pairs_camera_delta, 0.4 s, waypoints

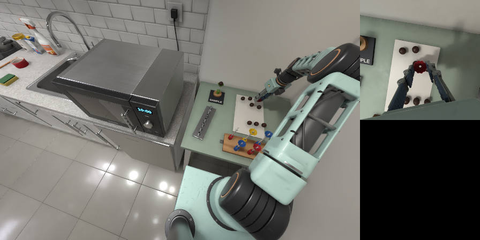R 526 -141 835, -2 33 94, 99 -12 7, 38. Camera 722, 0 -53 -85

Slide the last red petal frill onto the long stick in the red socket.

position x=-96 y=+55 z=-98 rotation rx=-0.5 ry=-7.1 rz=-11.2 grip=-3
